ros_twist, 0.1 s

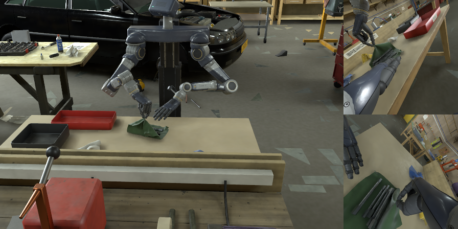R 555 -101 938, 18 -5 -98, 27 96 0, 0, tips 15 40 123, 16 54 124, 7 45 63, -11 43 56, -22 42 51. L 325 -7 812, 9 -23 -97, -77 60 -21, 30, tips 55 -104 75, 27 -144 96, 4 -153 102, -18 -145 98, -39 -123 85. Base. Camera 2239 151 1744, -90 -5 -43, -6 100 -1

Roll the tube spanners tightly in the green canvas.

right_twist: {linear: {x: 0.000, y: 0.000, z: 0.000}, angular: {x: 0.00, y: 0.00, z: 0.00}}
right_gripper: {position: 0.000}
right_thumb: {thumb_x: 0.000, thumb_y: 0.000, thumb_z: 0.000}
right_index: {index_x: 0.000, index_y: 0.000, index_z: 0.000}
right_middle: {middle_x: 0.000, middle_y: 0.000, middle_z: 0.000}
right_ring: {ring_x: 0.000, ring_y: 0.000, ring_z: 0.000}
right_little: {little_x: 0.000, little_y: 0.000, little_z: 0.000}
left_twist: {linear: {x: 0.050, y: -0.005, z: 0.030}, angular: {x: 0.11, y: 0.00, z: -0.26}}
left_gripper: {position: 0.029}
left_thumb: {thumb_x: 0.000, thumb_y: 0.000, thumb_z: 0.000}
left_index: {index_x: 0.000, index_y: 0.000, index_z: 0.000}
left_middle: {middle_x: 0.000, middle_y: 0.000, middle_z: 0.000}
left_ring: {ring_x: 0.000, ring_y: 0.000, ring_z: 0.000}
left_little: {little_x: 0.000, little_y: 0.000, little_z: 0.000}
cmd_vel: {linear: {x: 0.000, y: 0.000}, angular: {z: 0.00}}
